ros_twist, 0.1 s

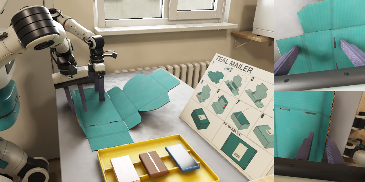R 375 -112 52, 14 0 -99, -99 0 -14, 35. L 496 109 15, 0 0 -100, 0 -100 0, 119. Base. Camera 317 -999 500, 30 87 -39, 95 -32 0

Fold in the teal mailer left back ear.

right_twist: {linear: {x: -0.005, y: -0.003, z: 0.008}, angular: {x: 0.00, y: 0.00, z: 0.00}}
right_gripper: {position: 0.035}
left_twist: {linear: {x: 0.000, y: 0.000, z: 0.000}, angular: {x: 0.00, y: 0.00, z: 0.00}}
left_gripper: {position: 0.119}
cmd_vel: {linear: {x: 0.000, y: 0.000}, angular: {z: 0.00}}
